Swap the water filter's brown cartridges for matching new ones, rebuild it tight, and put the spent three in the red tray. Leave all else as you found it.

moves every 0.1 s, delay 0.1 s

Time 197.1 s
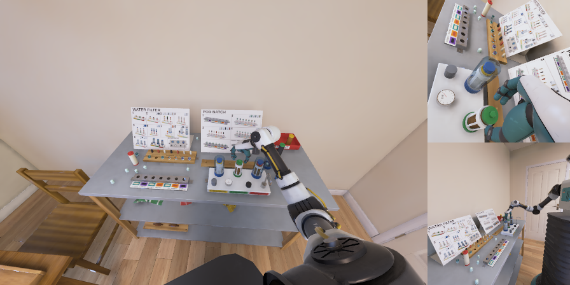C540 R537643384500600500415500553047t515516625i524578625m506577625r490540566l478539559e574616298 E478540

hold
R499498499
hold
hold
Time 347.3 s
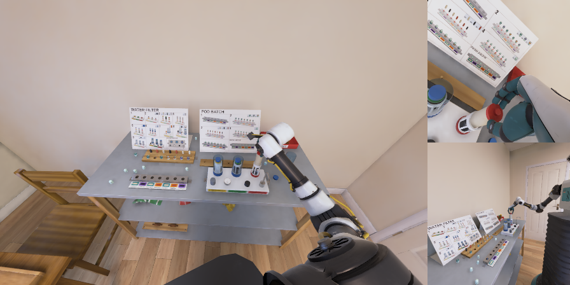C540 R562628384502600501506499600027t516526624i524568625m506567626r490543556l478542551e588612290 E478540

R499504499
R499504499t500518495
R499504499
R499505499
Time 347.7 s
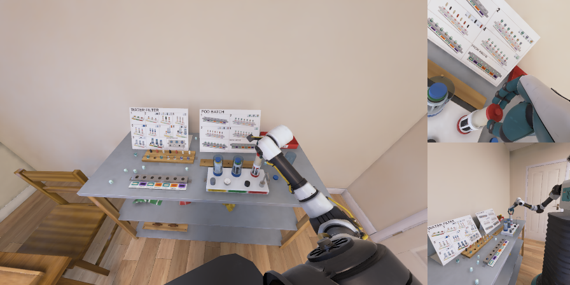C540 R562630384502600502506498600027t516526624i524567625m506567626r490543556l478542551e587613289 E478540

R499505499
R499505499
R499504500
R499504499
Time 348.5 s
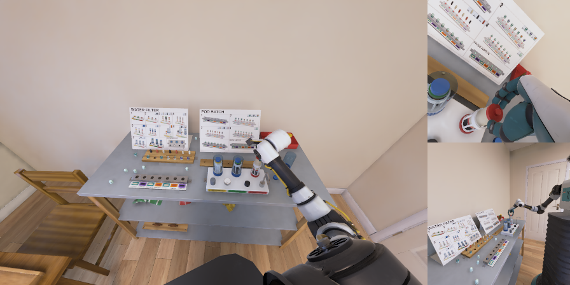C540 R562636384502600502506498600027t515526624i524567625m506567626r490543556l478542551e586615288 E478540

hold
R499498499
R499499499
R500500499
R500501499
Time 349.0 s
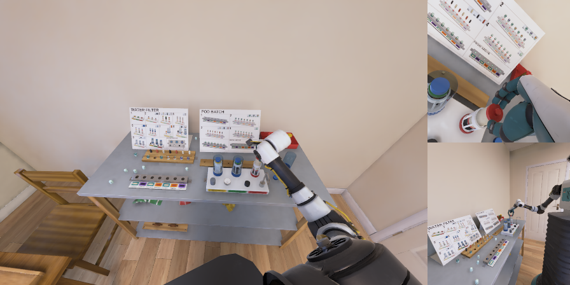C540 R562636384502600502506498600027t515526624i524567625m506567626r490543556l478542551e586615288 E478540

R499503499
R499504499
R499505499
R499505500
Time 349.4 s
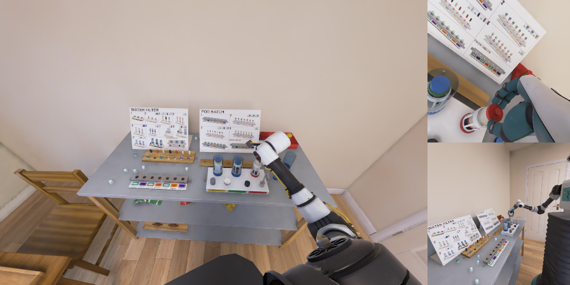C540 R562638384502600502506498600027t515526624i524567625m506567626r490543556l478542551e586616287 E478540

R499505500
R499504499
R499504499
R499505499
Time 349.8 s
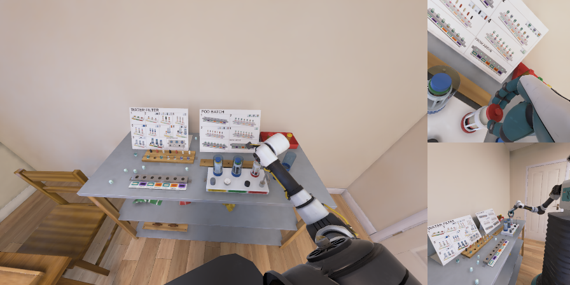C540 R562640384502600502506498600027t515526624i524567625m506567626r490543556l478542551e585617286 E478540

R499505499
R499504499
R499504499
R499504499
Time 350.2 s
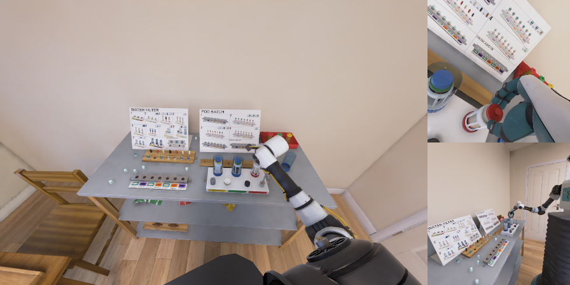C540 R562643384502600502506498600027t515526624i524567625m506567626r490543556l478542551e584618285 E478540

R499504499
R499504500
R499503500
hold
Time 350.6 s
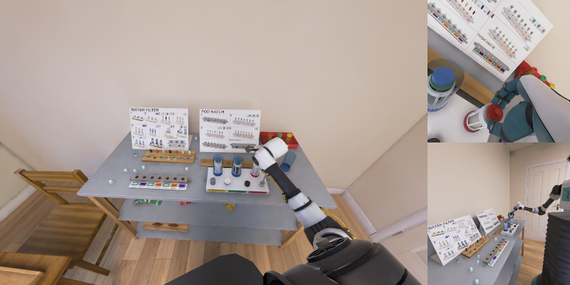C540 R562645384502600502506498600026t515526624i524567625m506567626r490543556l478542551e583619285 E478540

R499498499
hold
hold
hold
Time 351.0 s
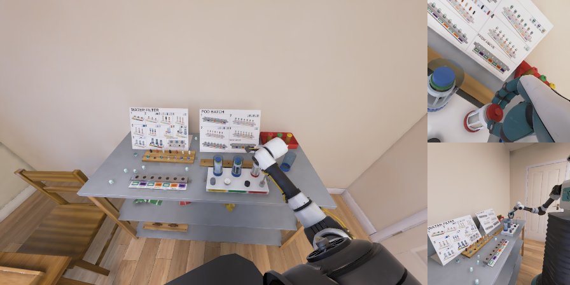C540 R562645384502600502506498600026t515526624i524567625m506567626r490543556l478542551e583619285 E478540

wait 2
R499498500500499500500t500510498i499495499m500495498
Rt500501500i500499500m500499500
R499498500500499499500t500498500i500502500m500502500
R499496499500499499500t500496500i500504500m500504500
R499482499t500492500i500509500m500510500r500499502l500499501
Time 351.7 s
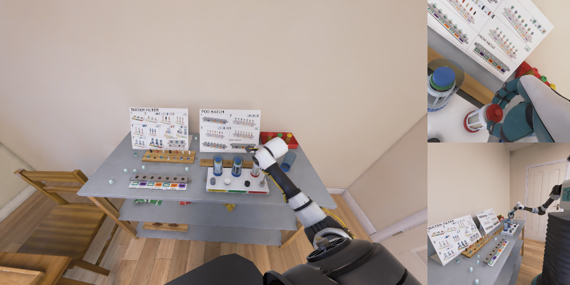C540 R562645384503600501505498600031t515523625i524569625m506569626r490543556l478542551e583619285 E478540

R502469499t500492500i500509500m500510500r500498503l500499504
R511470499500496500500i500505500m500506500r500498507l500499503
R522485498499491501500t500498500l501499505
R533506497499485501500r500500503
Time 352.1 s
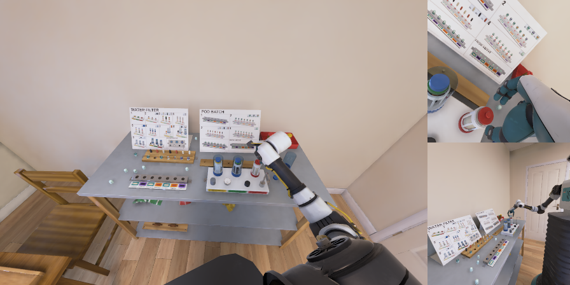C540 R565636384503600501501499600048t515516625i524578625m506578626r490541561l478540554e595609286 E478540

R540520497499481501500r500500502l500500503
R543529497499479501500r500500502l500500502
R544531498499479501500
R541536498500481501500r500500502l501500501
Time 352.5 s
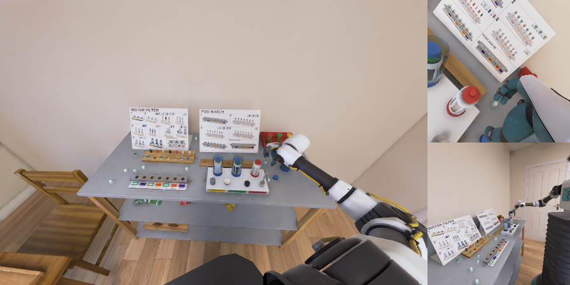C540 R580644384502600500476500597048t515516625i524577625m506578626r490541564l478540558e610590283 E478540

R537540498500483501500l501500501
R525544498500488501500r500499501
R513540499500493501500l500499501
R503526498500497500500
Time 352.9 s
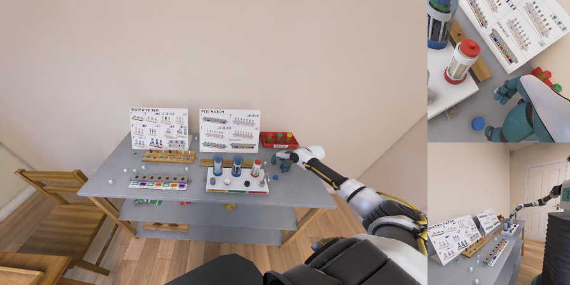C540 R593661383500600500457500590048t515516625i524577625m506578626r490540566l479540559e605597283 E478540

R500509498
hold
hold
hold
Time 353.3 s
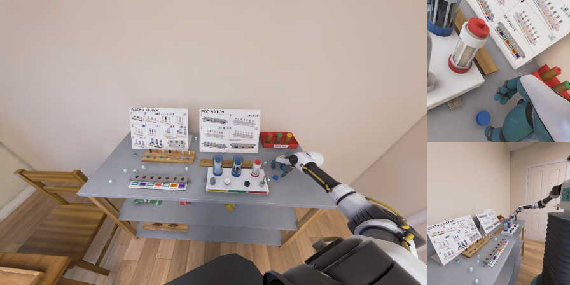C540 R594665383500600500455500589048t515516625i524577625m506578626r490540566l478539560e604599284 E478540

hold
R499509500t500502500i500499500m500499500
R499519499t500507499i500497500m500496499r500500499l501500499
R498523499t500501500i500499500m500499500r500501500l501500500
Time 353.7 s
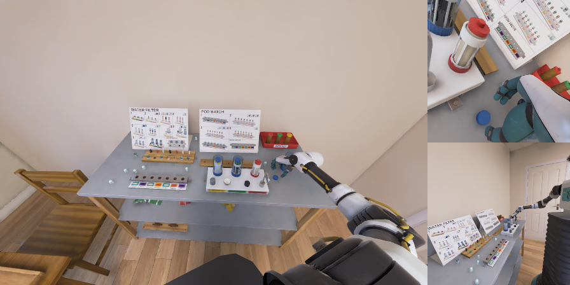C540 R594668383500600500455500589046t515516625i524577625m506578626r490540566l478539560e602602284 E478540

R499518499t500501500i500499500m500499500
R499514499t500498500
R499511498
R499506499
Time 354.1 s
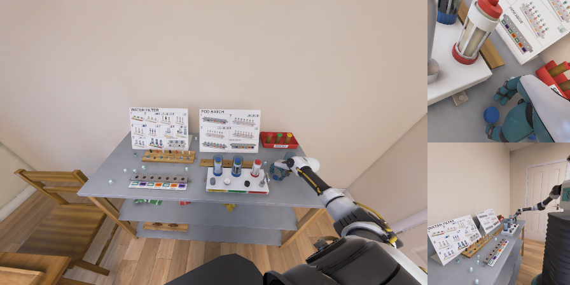C540 R594676383500600500455500589043t515518624i524576625m506576626r490541566l479539560e598606285 E478540

hold
hold
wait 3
R500497498
hold
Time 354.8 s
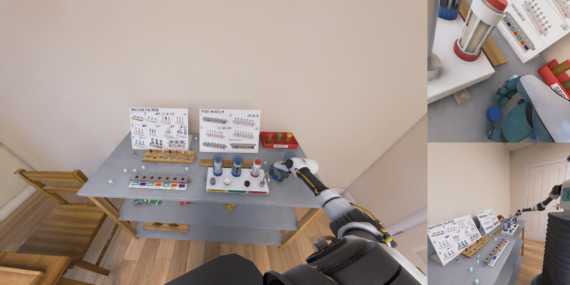C540 R594677383500600500455500589043t515518624i524575625m506576626r490541566l479539560e597607285 E478540

hold
hold
Rt500505500i500495500m500495500
R499499499500499500500
R499498499500500500500t500505500i500495500m500494500
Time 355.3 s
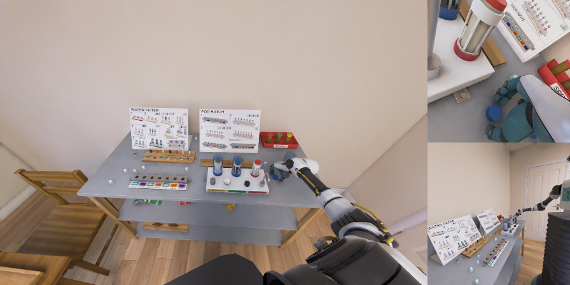C540 R594677382500600500455500589039t515520624i524573626m506573626r490541566l479539560e597606285 E478540

Rt500504500i500495500m500494500
Rt500504500i500495500m500494500
Rt500504500i500494500m500494500
Rt500504500i500494500m500494500
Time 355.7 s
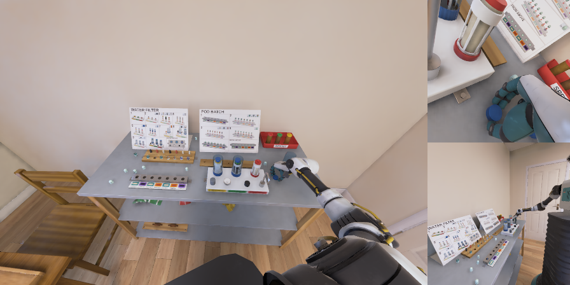C540 R594677382500600500455500589027t515525624i524567626m506566626r490541566l479539560e597606285 E478540

Rt500501500i500499500m500499500
Rt501505499i499498499m500498499r500500499l500500499
R499499499t501509498i499498499m500498498r500500497l500500497
Rm500497498
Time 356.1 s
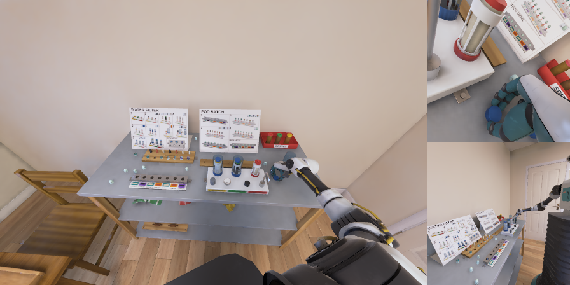C540 R594677382500600500455500589025t515525625i524565626m506565626r490541566l479539559e597606285 E478540

Rt500509498i500495499m500495498r500500497l501500497
Rr500500497l501501498
Rl501501498
Rr500500497l500500498
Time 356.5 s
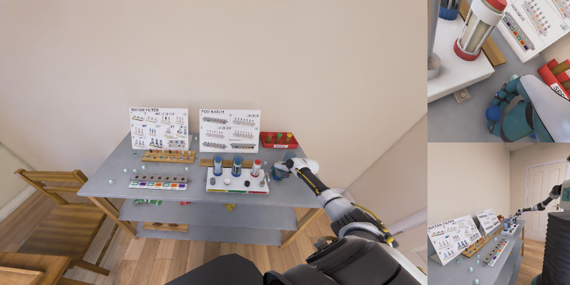C540 R594677382500600500455500589024t515526624i524565626m506564625r490540562l479540555e597606285 E478540

hold
Rm500496499r500501497l500501498
R498499499
hold
hold
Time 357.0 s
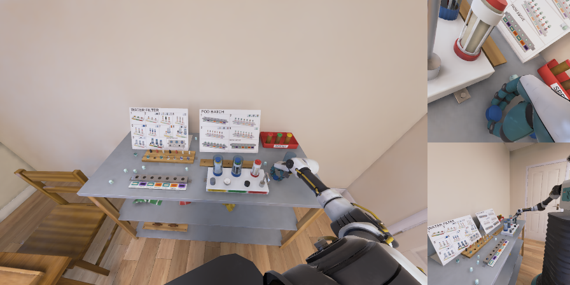C540 R594677383500600500455500589024t515526624i524564626m506564625r490541558l479541552e597606285 E478540

hold
R499486499
R498472499
R496456500
R491448500
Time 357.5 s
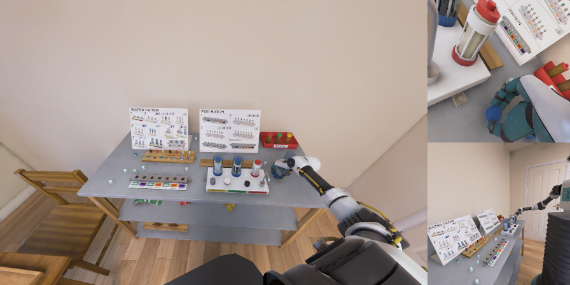C540 R594668382500600500455500589024t515526624i524565626m506564626r490541558l479541552e603601283 E478540

R483444501
R475445501t502508499r500501499
R467449501
R461454501
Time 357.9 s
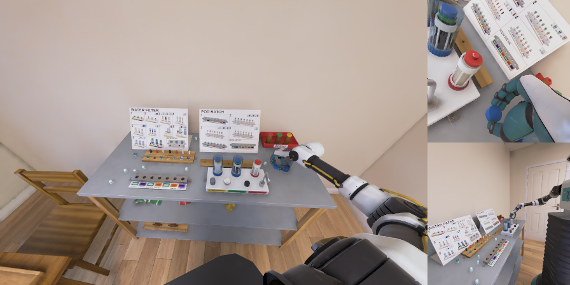C540 R585647383500600500455500589024t515526625i524565626m506564626r490542558l479541552e611585284 E478540

R456460502
R454465502
R456476502
R462488502
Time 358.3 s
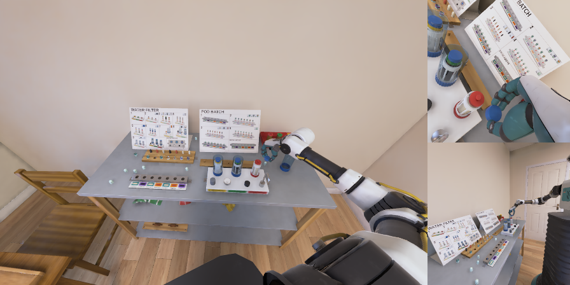C540 R568634384500600500455500590024t516526625i524565626m506564626r490542557l479541552e607591287 E478540

R475505501
R486516500
R496515499
hold
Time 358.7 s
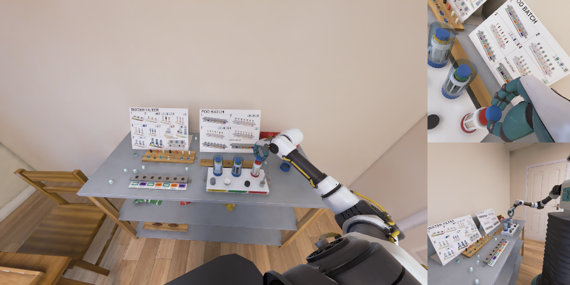C540 R562638384500600500455500589024t516526625i524565626m506564626r490542557l479541552e599603288 E478540

R500499499
hold
hold
R499500500
R500501501
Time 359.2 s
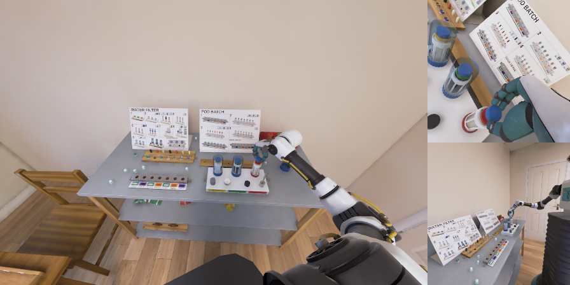C540 R562638384500600500455500589024t516526625i524565626m506564626r490542557l479541552e599603288 E478540

R501503501
R500503500
R499504499
R499504499
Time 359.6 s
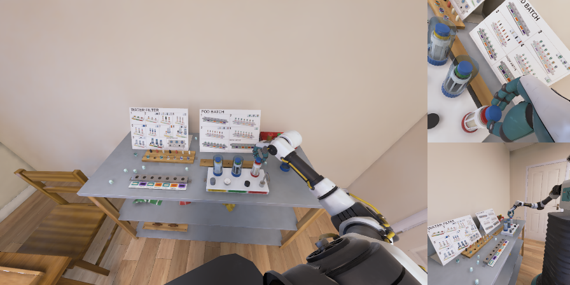C540 R562640384500600500455500589024t516526625i524565626m506564626r490542557l479541552e598604288 E478540

R499504499
R499503500t500508498
R499501500
hold
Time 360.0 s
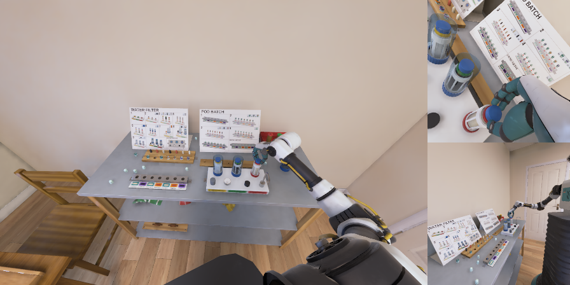C540 R562642385500600500455500589024t515526625i524565626m506564625r490542557l479541552e597605288 E478540

hold
R499499499500499500500t500504499i499498499m500498499
Rt501500500i500501500m500499500
R499499499500499500500t500498500i500502500m500502500
R499496499500499500500t500496500i500504500m500504500
